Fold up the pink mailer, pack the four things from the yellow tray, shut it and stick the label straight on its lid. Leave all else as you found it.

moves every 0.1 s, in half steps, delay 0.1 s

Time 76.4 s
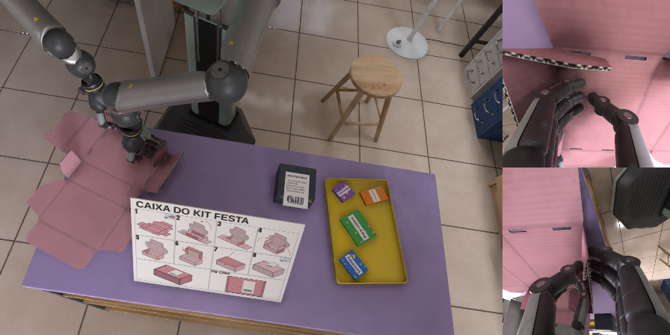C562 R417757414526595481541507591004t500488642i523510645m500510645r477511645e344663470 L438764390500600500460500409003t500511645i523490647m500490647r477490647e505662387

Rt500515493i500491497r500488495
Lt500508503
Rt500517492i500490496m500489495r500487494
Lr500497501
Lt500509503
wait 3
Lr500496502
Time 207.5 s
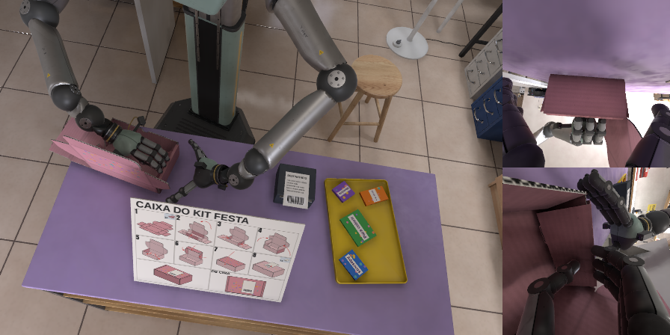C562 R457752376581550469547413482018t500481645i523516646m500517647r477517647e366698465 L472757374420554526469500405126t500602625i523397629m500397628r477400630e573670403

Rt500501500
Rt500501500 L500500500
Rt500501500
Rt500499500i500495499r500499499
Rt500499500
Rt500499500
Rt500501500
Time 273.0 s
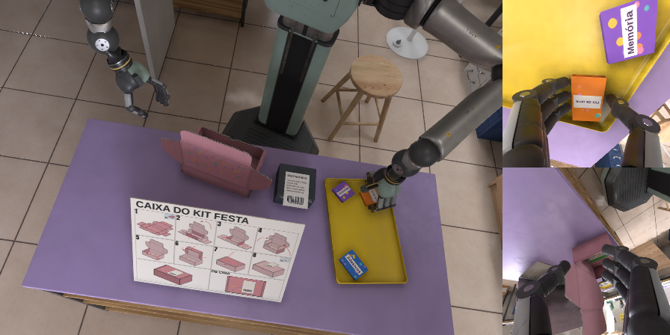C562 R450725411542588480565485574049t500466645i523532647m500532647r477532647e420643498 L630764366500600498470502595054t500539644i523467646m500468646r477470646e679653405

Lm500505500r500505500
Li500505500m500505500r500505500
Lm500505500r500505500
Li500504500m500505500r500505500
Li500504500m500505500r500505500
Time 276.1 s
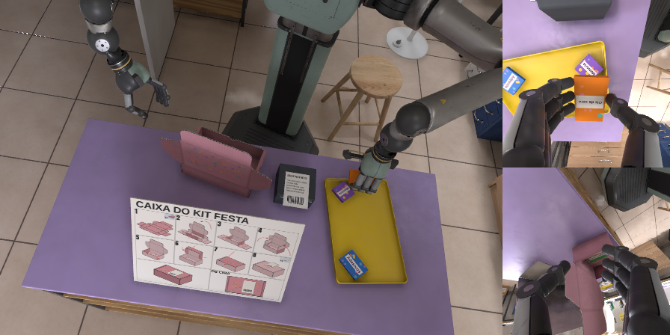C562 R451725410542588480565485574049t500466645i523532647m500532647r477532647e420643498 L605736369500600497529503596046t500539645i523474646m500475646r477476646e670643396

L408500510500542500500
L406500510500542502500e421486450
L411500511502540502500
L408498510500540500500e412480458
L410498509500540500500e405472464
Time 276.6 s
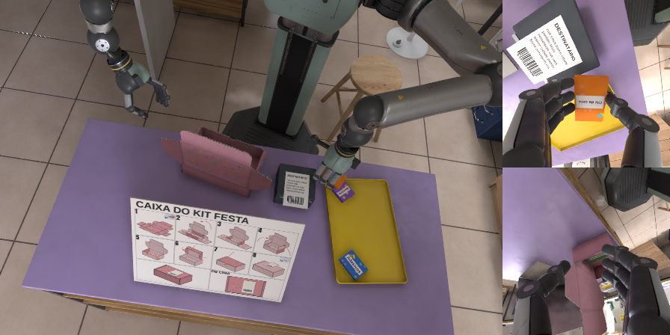C562 R450725410542588480565485574049t500466645i523532647m500532647r477532647e420643498 L582737371498600498560503580046t500539645i523474646m500475646r477476646e653641386

L408498510500542500500e408478469
L411498511500542502500e412490476
L412500519500542502500
L413498523500542500500
L411498526500542500500
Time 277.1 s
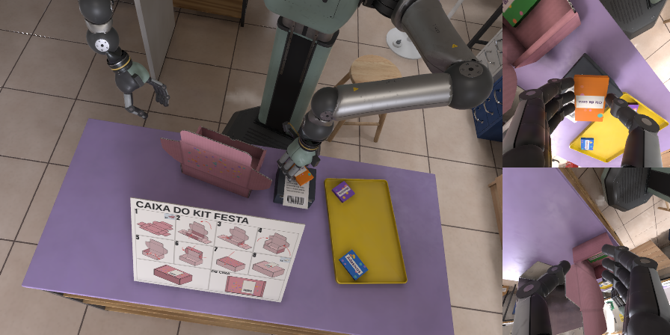C562 R450725410542588480565485574049t500466645i523532647m500532647r477532647e420643498 L557737375498600499586502550046t500539645i523474646m500475646r477476646e629636378

L413498525498542502500
L414498527498542502500e414496500
L412498527500542502500e407494506
L415500525500540500500e409496512
L415502525500542500500e409502516
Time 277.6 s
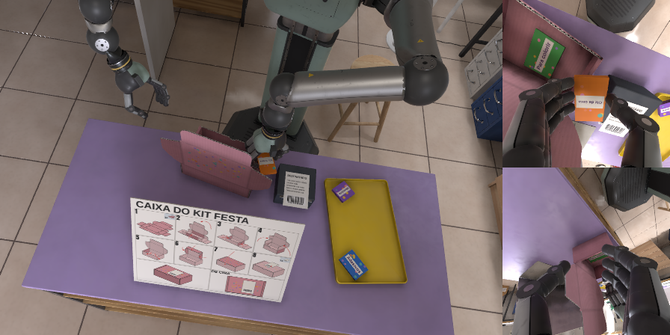C562 R450725410542588480565485574049t500466645i523532647m500532647r477532647e420642498 L533737382497600500599503513046t500539645i523474646m500475646r477476646e605635378

L413502525500542500500e407500522
L413504523500542502500
L415506523498542502500
L421506522500538502500
L450504516500524500500
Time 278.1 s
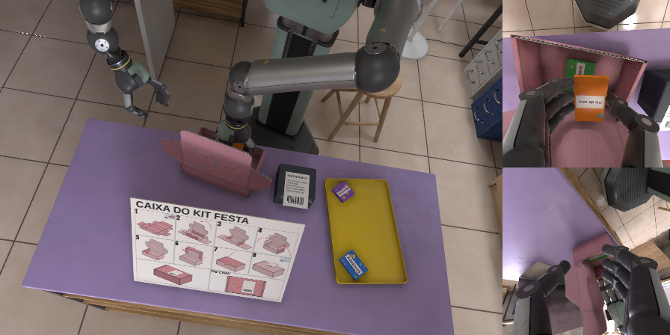C562 R450725410542588480565485574049t500466645i523532647m500532647r477532647e420643498 L507739389497600501596503471046t500539645i523474646m500475646r477476646e577636386

hold
hold
hold
hold
hold
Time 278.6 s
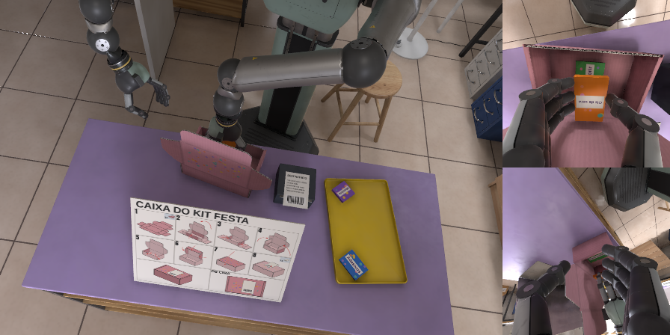C562 R451725410542588480565485574049t500466645i523532647m500532647r477532647e420643498 L505739389497600501594503467046t500539645i523474646m500475646r477476646e574636387

L500532500
L502568498
L504586497e482552503
L503580495
L504562497
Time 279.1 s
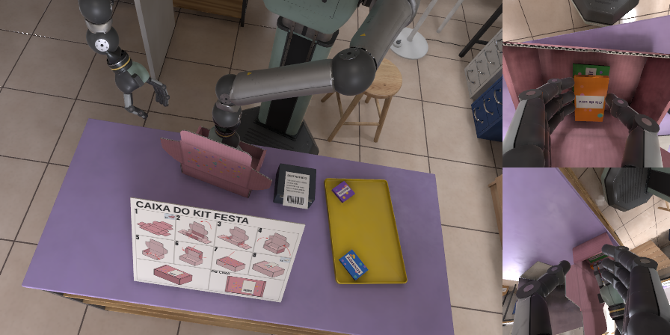C562 R450725410542588480565485574049t500466645i523532647m500532647r477532647e420643498 L504755388498600501594502467046t500539645i523474646m500475646r477476646e571646388

L502540502
L503522504
L502512502t500494500m500503500r500502500
Lt500498500i500501500m500501500r500501500
Lt500501500i500499500m500499500r500499500
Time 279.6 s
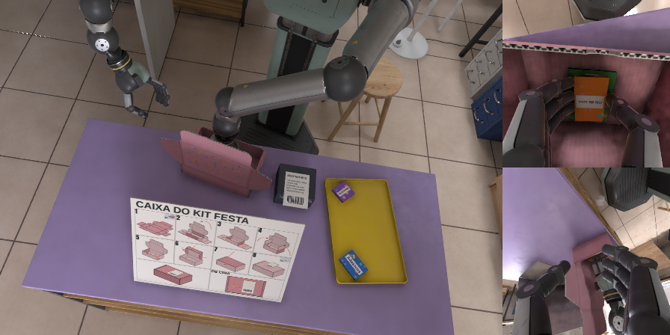C562 R450725410542588480565485574049t500466645i523532647m500532647r477532647e420643498 L504762388498600501594503467047t500539645i523474646m500475647r477475647e570651388

hold
Lt500501500i500499500m500499500r500499500
Lt500501500i500499500m500499500r500499500
Lt500503500i500497500m500497500r500497500
Lt500507500i500491500m500491500r500491500
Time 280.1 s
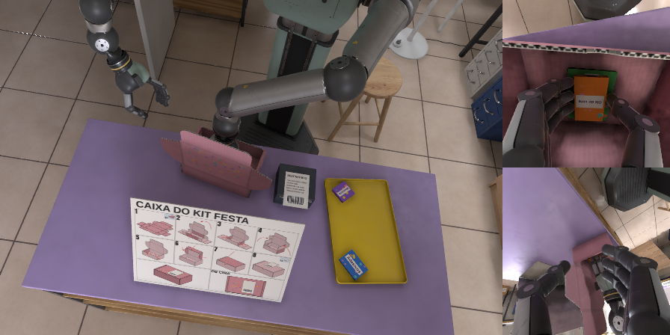C562 R450725410542588480565485574049t500466645i523532647m500532647r477532647e420643498 L504762388497600501594503467050t500541645i523472647m500473646r477474647e570651388

Lt500506500i500489500m500488500r500488500
Lt500503500i500491500m500490500r500489500
hold
Lt500499500
Lt500498500
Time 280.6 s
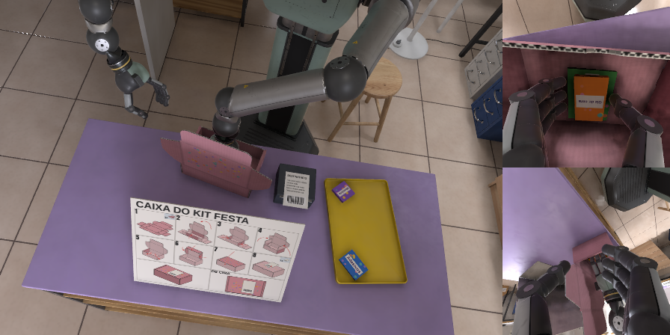C562 R450725410542588480565485574049t500466645i523532647m500532647r477532647e420643498 L504762388497600501594503467067t500546645i523461647m500461647r477461647e570651388

L504496501t500497500i500499500m500499500
L504494501t500496500
L502484502t500497500
L502468502
L502424502
L510388500500502500500t500501500i500498500m500498500r500498500e519426494
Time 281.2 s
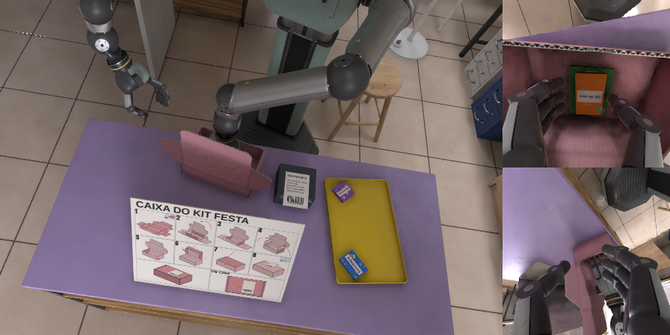C562 R450725410543588480565485574049t500466645i523532647m500532647r477532647e420643498 L505757388497600501594503467064t500542645i523460647m500460647r477461647e571649388

L553398488500506500500t500505500i500494500m500494500r500494500e553422481
L601438476500514500500t500507500i500493500m500493500r500493500
L628466467502532500500
L632480466502550498500
L632490468502560498500
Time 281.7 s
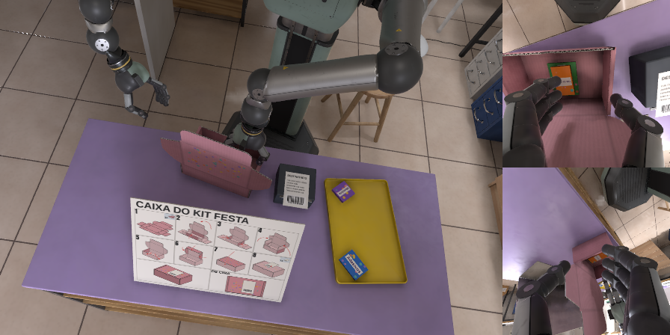C562 R451725410542588480565485574049t500466645i523532647m500532647r477532647e420643498 L525737382497600501587503451076t500548645i523454647m500454647r477454647e591632381

L627496471502562498500e603472494
L631498470500562498500e604472502
L628498467500562500500e609490505
L618500446502564500500e603516504
L603500425502564498500e578526505
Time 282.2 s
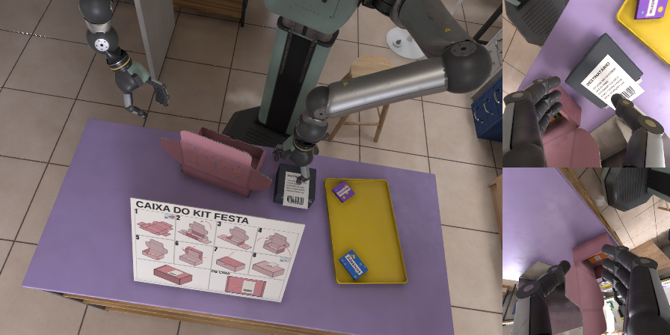C562 R450725411543588480565485574049t500466645i523532647m500532647r477532647e420643499 L559736373498600502545503411078t500549645i523453647m500453647r477454647e621626380

L590500407502564498500e558528505
L584500398500564498500e538520505
L580498397500564498500e523520502
L580496397500564498500e508516498
L580498399500562500500e499518496
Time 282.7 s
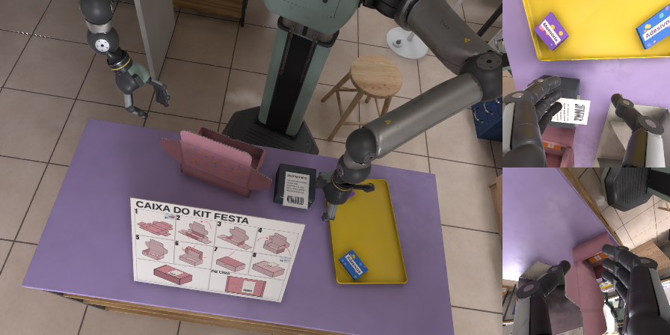C562 R450725410542588480565485574049t500466645i523532647m500532647r477532647e420643498 L585737343501600504482504402078t500549645i523453647m500453647r477454647e638633381

L582502396498564500500e484514493
L576514400498564498500e471528487
L573528402498564498500e456546482
L568548411500562500500e443564481
L560560421500558500500e423568480
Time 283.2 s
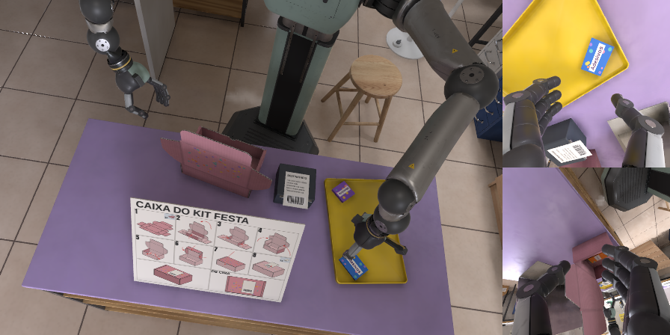C562 R451725410542588480565486574049t500466645i523532647m500532647r477532647e420643498 L605743316502600503430503429078t500549645i523453647m500453647r477454647e631642378

L537542452498538498500e441550491
Le475518495
L500500502498504500500
hold
hold
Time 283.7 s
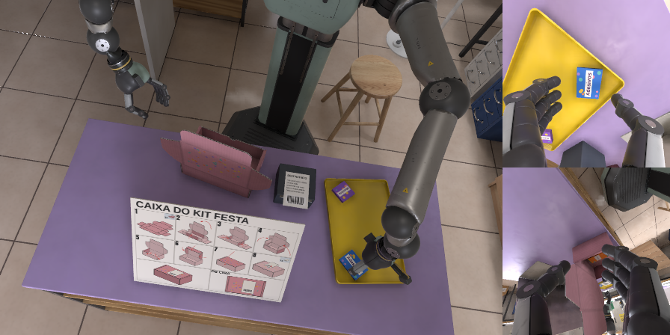C562 R451725410542588480565486574049t500466645i523532647m500532647r477532647e420643499 L610748309502600502419503442078t500549645i523453647m500453647r477454647e624648377

hold
L501500504
L501514506
L502548510e488546500
L502568512e482566501
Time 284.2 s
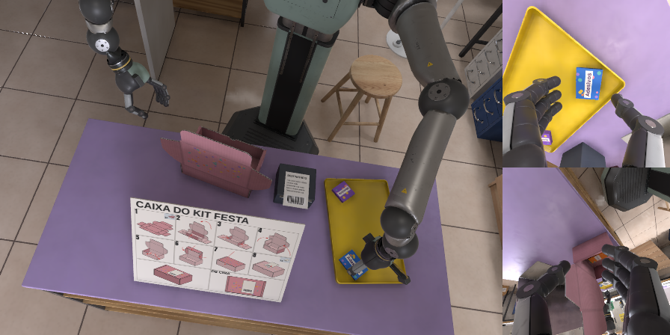C562 R451725410542588480565485574049t500466645i523532647m500532647r477532647e420643498 L610751309502600502419503442078t500549645i523453647m500453647r477454647e624648377

L504564509e476564503
L503544504
L501534504
L499518504498502500500
L502514508
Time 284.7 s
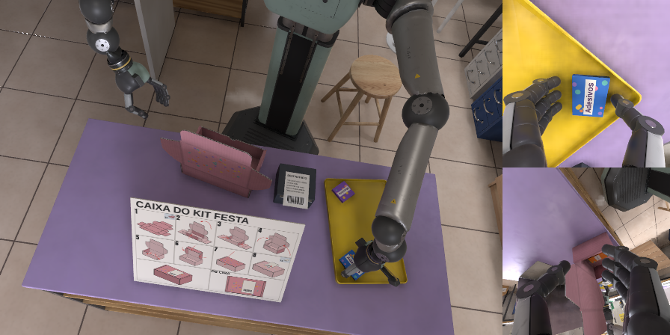C562 R450725411542588480565486574049t500466645i523532647m500532647r477532647e420643498 L610764310502600501419502442077t500548644i523453647m500453647r477454647e621661377

Lt500496500i500503500m500503500r500503500
Lt500494500i500505500m500505500r500505500
Li500505500m500505500
L503512507t500494501i500505500m500505500
Lt500494501i500505500m500505500r500505500
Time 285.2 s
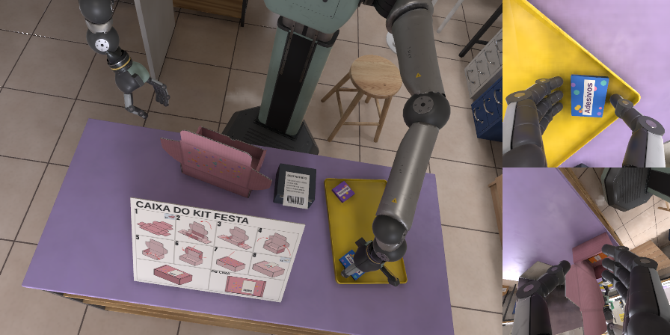C562 R450725410543588480565485574049t500466645i523532647m500532647r477532647e420643498 L610764309501600500419501442072t500547644i523457647m500457646r477455646e621661377

Li500505500m500505500r500505500
Lt500494500i500505500m500505500r500505500
Li500505500m500505500r500505500
Li500505500m500505500r500505500
Li500505500m500505500r500505500
Lt500494500i500505500m500505500r500505500
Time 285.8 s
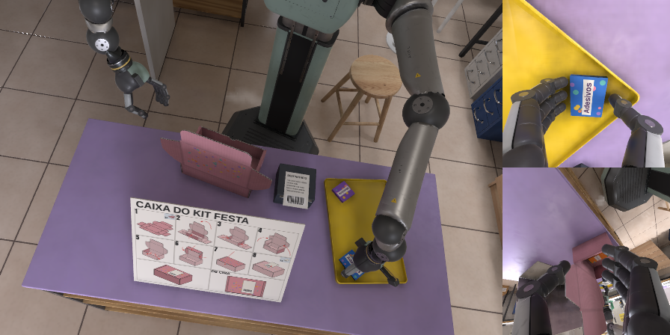C562 R450725411542588480565485574049t500466645i523532647m500532647r477532647e420643498 L609764309501600500418501442064t500545644i523465647m500463646r477461646e621661377

Li500505500m500505500r500505500
Li500505500m500505500r500505500
Lt500494501i500505500m500505500r500505500
Li500505500m500505500
Li500505500m500505500r500505500
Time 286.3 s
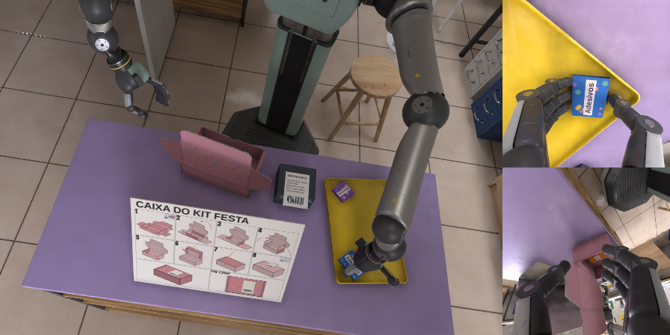C562 R450725411542588480565485574049t500466645i523532647m500532647r477532647e420643498 L609764309501600500418501442056t500543644i523471647m500470646r477467646e621661377

Lt500494500i500505500m500505500
Li500505500m500505500r500504500
Lt500499500i500499500m500505500r500504500
Li500499500m500499500r500504500
Lr500504500
Lr500504500
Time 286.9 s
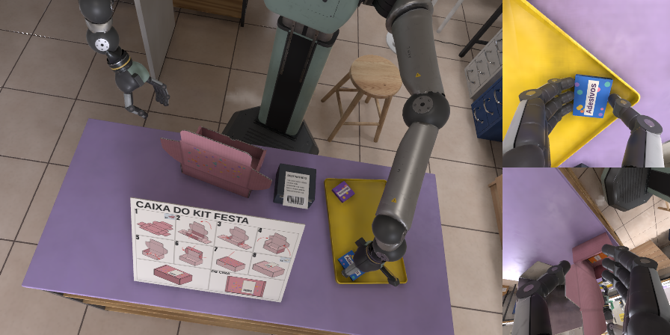C562 R450725411542588480565485574049t500466645i523532647m500532647r477532647e420643498 L610764309501600500418501442053t500544644i523474647m500473646r477472646e621661377

hold
Lt500496500i500501500m500501500r500501500
Lt500493500i500503500m500503500r500502500
Lt500490500i500504499m500504499
Lr500503499
Lr500504499
Lm500503500
hold
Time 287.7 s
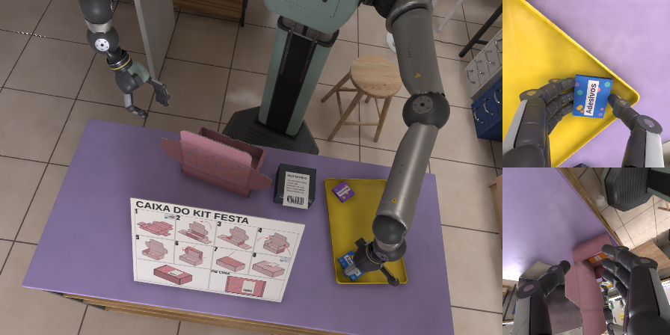C562 R450725411542588480565485574049t500466645i523532647m500532647r477532647e420643498 L609764309501600500418501442051t500543644i523475646m500474646r477473646e621661377

hold
L506508509
L506502509
L506496509
L506488509
L503474507502500498500
L499458506502496498500
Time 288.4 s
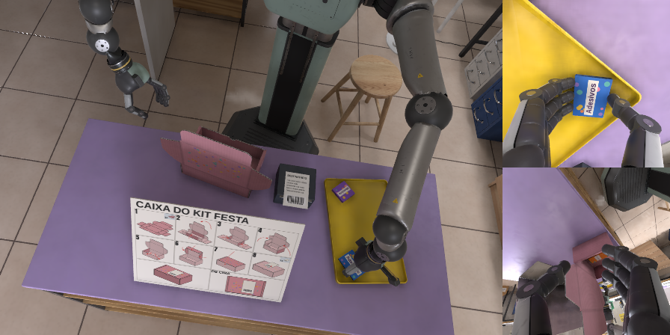C562 R451725410542588480565485574049t500466645i523532647m500532647r477532647e420643498 L610763310502600501418502442051t500542645i523475646m500474647r477473646e622659377

L494434513500482500500
L488416523500466500500
L477414539500460500500
L464428556500460500500
L453440564500458500500e539460511
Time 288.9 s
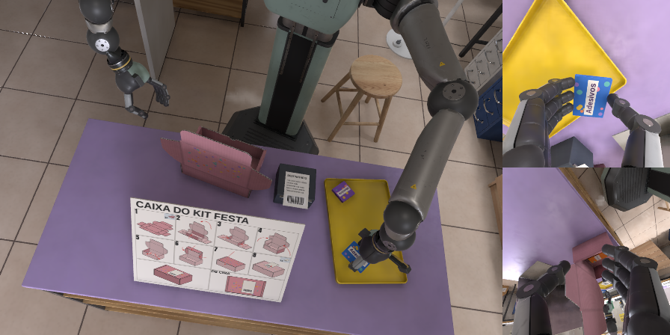C562 R451725410542588480565485574049t500466645i523532647m500532647r477532647e420643499 L607746314502600502432503427051t500542645i523474646m500474647r477473646e632648378

L448456569502458500500e522466508
L445478574502460500500e511472506
L442494579500458500500e509486504
L441500583500458502500e505488503
L440498581500458502500e498490500
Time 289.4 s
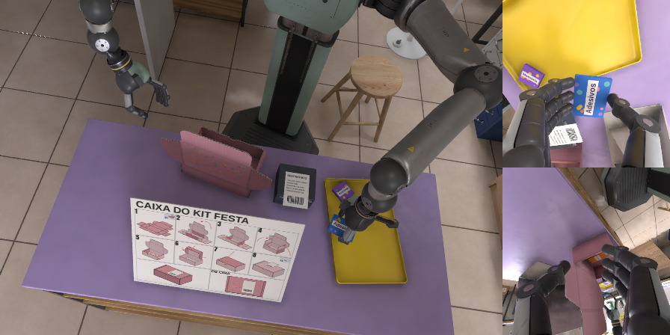C562 R450725410542588480565485574049t500466645i523532647m500532647r477532647e420643498 L593737333502600502465502406051t500542645i523474646m500474647r477473646e641639381

L442498581500458502500e491498498
L440500581502458502500e485502495
L442500579502460500500e474492493
L440500579500460500500i500504500m500504499r500504500e470492492
L440500581500458502500e470502492
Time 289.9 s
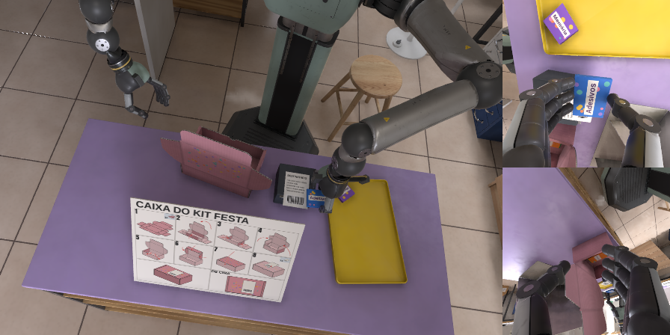C562 R451725410542588480565485574049t500466645i523532647m500532647r477532647e420643498 L577737355500600503503503400051t500542645i523474646m500474647r477473646e639637381

L440500579500458502500e466506490
L432498568500458502500e447506488
L421498552500460500500e424492486
L412498540500458500500e410492489
L408500530500458500500e411500493
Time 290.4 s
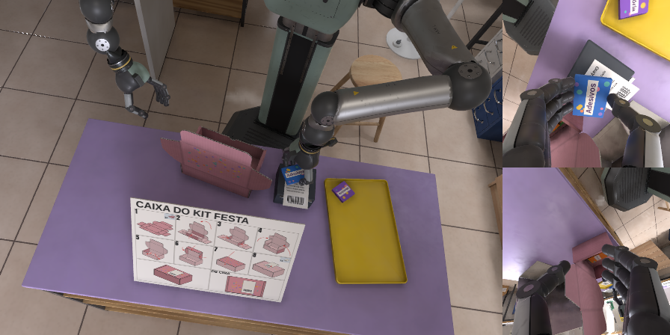C562 R451724410542588480565485574049t500466645i523532647m500532647r477532647e420642498 L556737375499600502544502410051t500542645i523474647m500474647r477473647e621636377

L404500529500458502500e408510498
L406498529500458502500e411512501
L406498531500458502500e406500508
L410500528498460502500e403494517
L407502522498460502500
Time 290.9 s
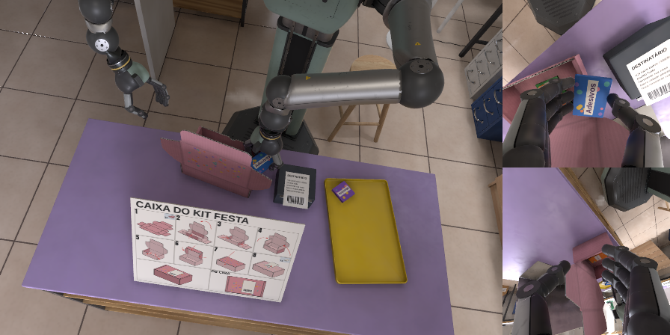C562 R450725410542588480565485574049t500466645i523532647m500532647r477532647e420643498 L529737383498600502575503434051t500542645i523474647m500474647r477473647e596636379

L406504520500460502500
L408506518500460500500
L412508519498462500500e407516536
L446504515498476502500e444502525
hold
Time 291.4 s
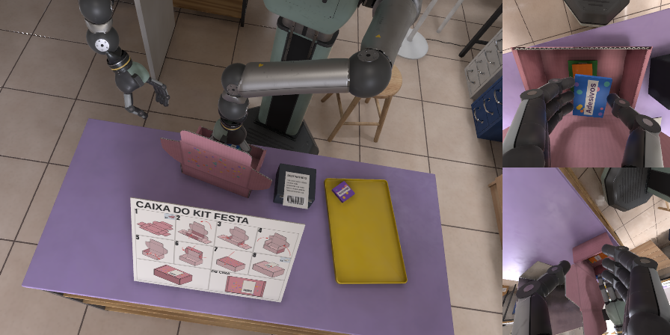C562 R450725410542588480565485574049t500466645i523532647m500532647r477532647e420643498 L504739388498600501594502465051t500542645i523474647m500474647r477473647e574640386

hold
L506498499
hold
L502504502
L502528500
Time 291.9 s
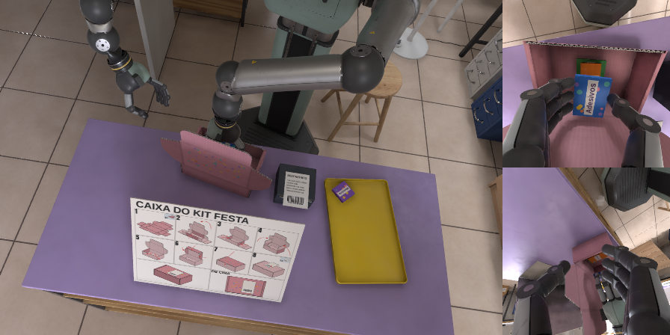C562 R451725410542588480565485574049t500466645i523532647m500532647r477532647e420643498 L504739388497600501594503467051t500542645i523474647m500474647r477473647e575640386

L502556498
L504570497
L504568497
L502554498
L502540502
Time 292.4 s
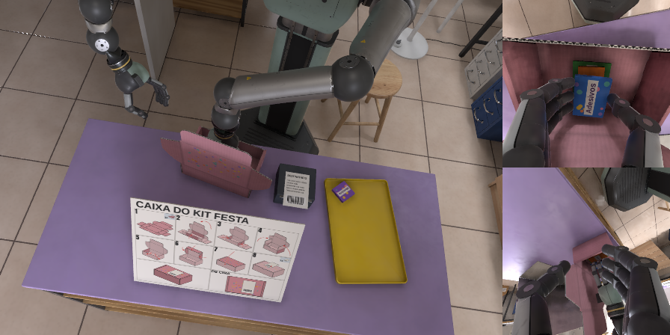C562 R450725410542588480565485574049t500466645i523532647m500532647r477532647e420643498 L503753387497600501594503466051t500542645i523474647m500474647r477473647e573649387

L504524501
L502510502t500494499i500503499m500503499r500503499
Lt500498500i500501500m500501500r500501500
Lt500501500i500499500m500499500r500499500
hold
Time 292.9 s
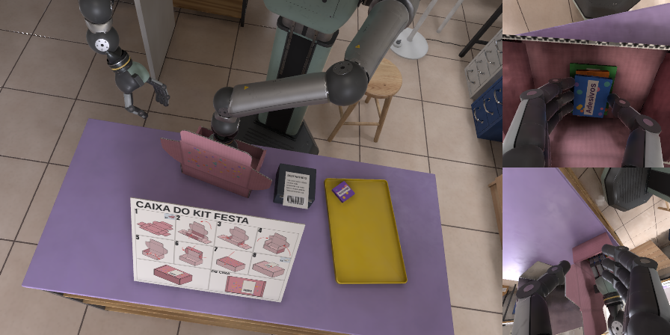C562 R450725410542588480565485574049t500466645i523532647m500532647r477532647e420643498 L503759387497600501594503466054t500544645i523473647m500472647r477471647e572654387

Lt500501500i500499500m500499500r500499500
Lt500501500i500499500m500499500r500499500
Lt500503500i500497500m500497500r500497500
Lt500507500i500492500m500491500r500491500
Lt500509500i500486500m500486500r500486500
Lt500506500i500486500m500487500r500488500
Lt500502500
Lt500499500
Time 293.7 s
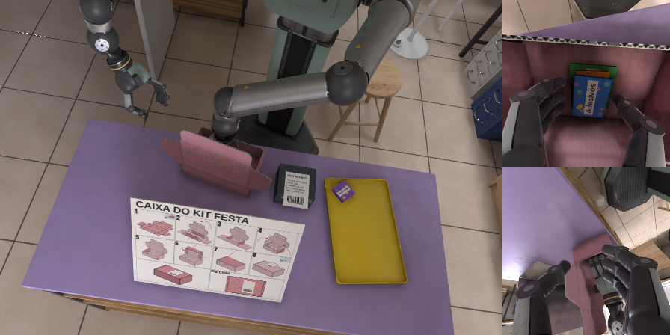C562 R450725410542588480565485574049t500466645i523532647m500532647r477532647e420643498 L503759387497600501594503466075t500551645i523459647m500459647r477458647e572654387

Lt500498500
Lt500497500
L504494501t500497500
L504484501t500496500
L502468502
L502432500e504454497
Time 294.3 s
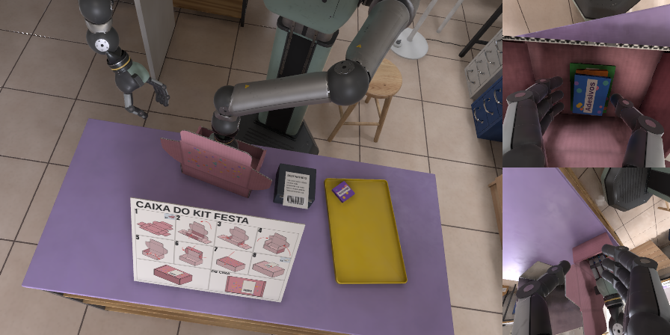C562 R450725410543588480565485574049t500466645i523532647m500532647r477532647e420643498 L503756387497600501594503466073t500547645i523457647m500457647r477457647e572652387

L510404500500498500500i500501500m500502500r500502500
L551418492500496500500i500500499m500500499r500500499
L599448483500492498500t500496500i500501500m500502500r500502500
L623466474500482500500t500499500i500501500
L627478473502472500500t500499500r500501500e617486471
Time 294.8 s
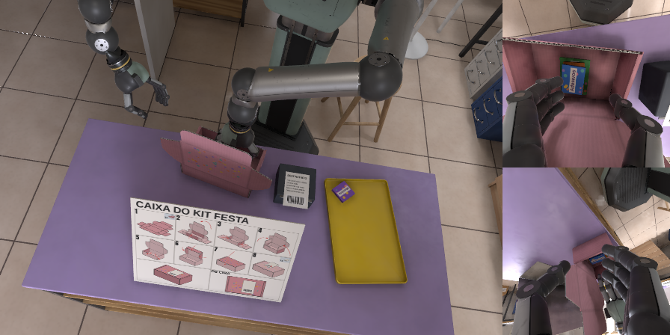C562 R450725411543588480565485574049t500466645i523532647m500532647r477532647e420642498 L517739384497600500596503471070t500545645i523457647m500458646r477458646e585640382

L627488473502466500500t500496500i500503500m500503500r500503500e615490482
L623496474500466500500t500499500i500501500m500501500r500501500e616498490
L623498474500464498500t500497500i500501500m500501500r500501500e618500497
L625498472502464498500t500499500m500499500r500499500e617500506
L627500473502464500500e617504516
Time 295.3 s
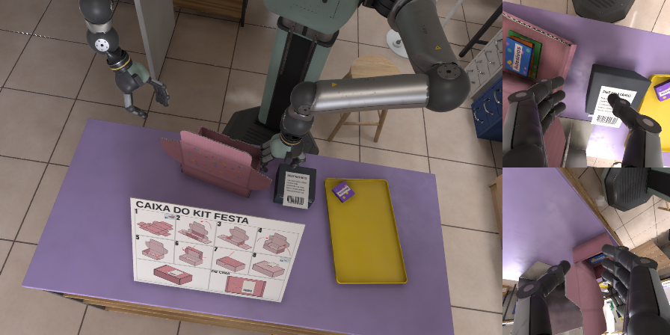C562 R450725410543588480565485574049t500466645i523532647m500532647r477532647e420643498 L550737376497600499600503503066t500543645i523459647m500460647r477460647e618638377

L628500477500464500500
L627500483500464498500
L623500484500464498500
L624508486500464500500e603512547
L618522487500464500500e591514549
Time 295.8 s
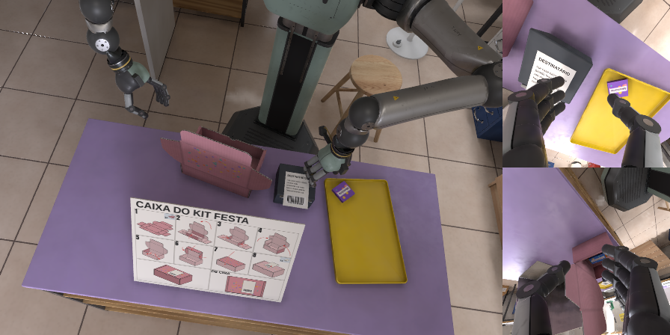C562 R451725410543588480565485574049t500466645i523532647m500532647r477532647e420643498 L585737370497600499593503536066t500542645i523459647m500459647r477459647e651640385

L606550489500464500500
L594568492500466498500
L554546496500480498500
L518516499
hold
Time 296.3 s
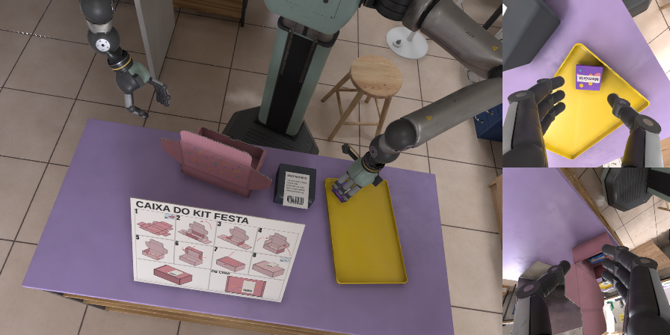C562 R451725410542588480565485574049t500466645i523532647m500532647r477532647e420643498 L607749367498600498580503559066t500542645i523459647m500459647r477459647e669647396

hold
hold
hold
L501534506
L500566508t500496500i500502500m500502500r500502500
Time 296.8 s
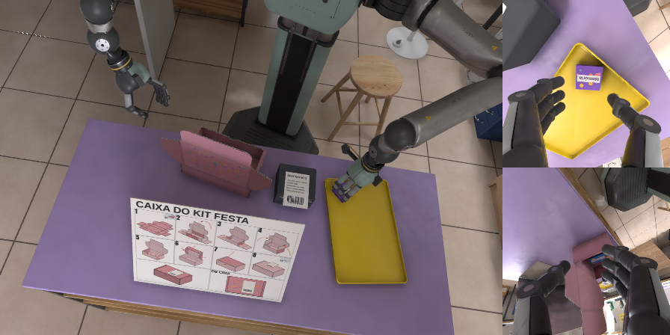C562 R451725410542588480565485574049t500466645i523532647m500532647r477532647e420643498 L606749367498600498581503559066t500542645i523459647m500459647r477459647e669647396

L502570508t500499500i500501500m500501500r500501500
L501554504t500498500m500501500r500501500
L501536504i500501500m500501500r500501500
L500526502e488508492
L502516502e495498495
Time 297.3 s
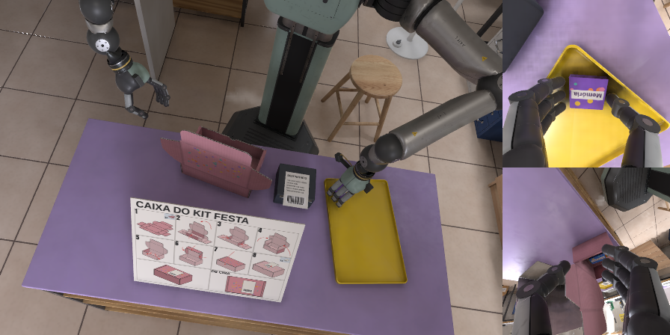C562 R451725410542588480565485574049t500466645i523532647m500532647r477532647e420643498 L606764368498600498581502559063t500541645i523460647m500460647r477460647e666653393

Lt500498500i500502500m500502500r500502500e498504498
Lt500495501i500505500m500505500r500505500
hold
Li500505500m500505500r500505500
Li500505500m500505500r500505500
